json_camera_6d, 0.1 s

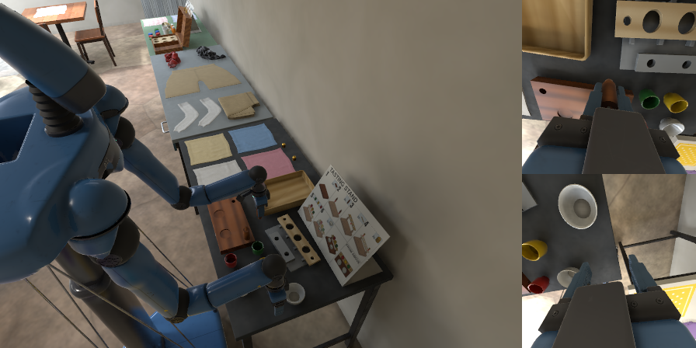R 47 439 1079, 4 73 68, 31 64 -70, 70. L -5 167 1403, 3 73 68, 31 64 -71, 27. Base. Camera 2015, -3 -73 -68
{"right": {"position": [0.047, 0.439, 1.079], "rotation": [0.950, -0.237, 0.205, 0.312, 0.639, -0.703], "gripper": 0.070}, "left": {"position": [-0.005, 0.167, 1.403], "rotation": [0.951, -0.232, 0.203, 0.306, 0.639, -0.706], "gripper": 0.027}, "base": [0.000, 0.000, 0.000]}

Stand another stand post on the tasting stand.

{"right": {"position": [0.047, 0.439, 1.079], "rotation": [0.950, -0.236, 0.205, 0.311, 0.640, -0.702], "gripper": 0.070}, "left": {"position": [-0.034, 0.147, 1.427], "rotation": [0.951, -0.230, 0.204, 0.306, 0.642, -0.703], "gripper": 0.000}, "base": [0.000, 0.000, 0.000]}
